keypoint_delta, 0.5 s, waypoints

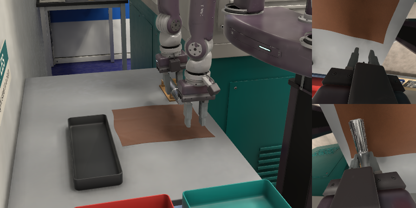R 60 524 1252, 9 100 4, -97 9 -23, 30. L 112 536 1042, -1 100 0, 97 1 23, 32. Base. Camera 608, 0 42 91, 100 0 0

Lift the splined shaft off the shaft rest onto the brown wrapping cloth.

R509521434472505490491497495 L501501499500499500500499500 B500500500
